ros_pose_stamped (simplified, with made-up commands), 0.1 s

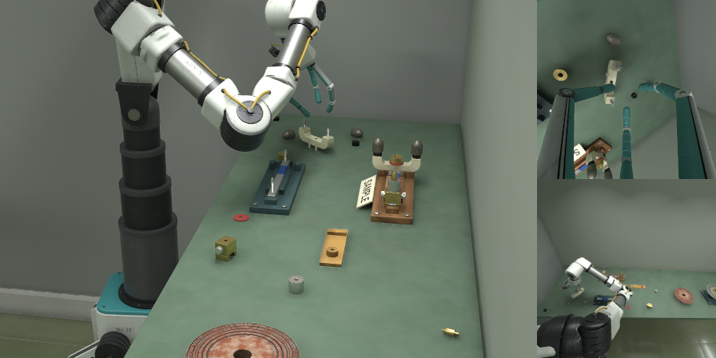R 468 36 114, 29 28 -91, 84 38 39, 52, tips 0 -32 199, 29 17 200, -28 16 199. Base. Camera 481 -2004 795, -6 91 -40, 100 7 -1
pose: {position: {x: 0.4677, y: 0.0358, z: 0.1143}, orientation: {x: 0.520, y: 0.828, z: 0.203, w: 0.050}}
gripper: {position: 0.0518}
thumb: {thumb_x: 0.0000, thumb_y: -0.0316, thumb_z: 0.1992}
index: {index_x: 0.0288, index_y: 0.0166, index_z: 0.1996}
middle: {middle_x: -0.0276, middle_y: 0.0163, middle_z: 0.1992}
base: {forward: 0.0000, left: 0.0000, turn_left: 0.000}

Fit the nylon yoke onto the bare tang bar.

pose: {position: {x: 0.4684, y: 0.0354, z: 0.1041}, orientation: {x: 0.447, y: 0.891, z: 0.076, w: 0.025}}
gripper: {position: 0.0440}
thumb: {thumb_x: 0.0000, thumb_y: -0.0306, thumb_z: 0.1992}
index: {index_x: 0.0278, index_y: 0.0156, index_z: 0.1996}
middle: {middle_x: -0.0267, middle_y: 0.0153, middle_z: 0.1992}
